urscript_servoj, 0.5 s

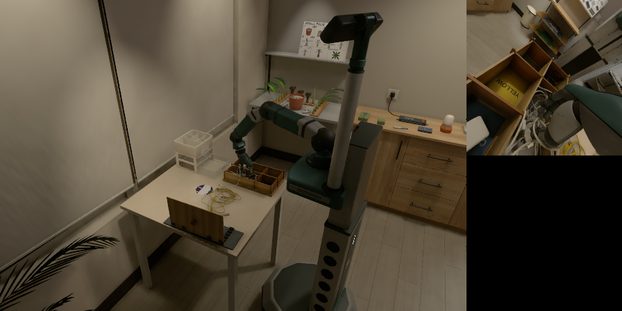R joints 14 77 63 68 168, 560 -137 65, 17 9 -98, -98 8 -17, 28, tips 15 25 124, 24 68 125, 6 68 125. Torso joints 757. Base. Camera -329 1239 1151, 50 -70 -51, -82 -58 0
servoj([0.2523, 1.3514, 1.0929, 1.1857, 2.9272])
rq_move(181)
set_thumb([0.015, 0.025, 0.124])
set_index([0.024, 0.068, 0.125])
set_middle([0.006, 0.068, 0.125])
set_torso([0.757])
set_base([0.000, 0.000, 0.0000])

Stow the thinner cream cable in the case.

servoj([0.2486, 1.2878, 1.1225, 1.2194, 2.9227])
rq_move(187)
set_thumb([0.015, 0.026, 0.124])
set_index([0.023, 0.067, 0.125])
set_middle([0.006, 0.067, 0.125])
set_base([0.000, 0.000, -0.0003])
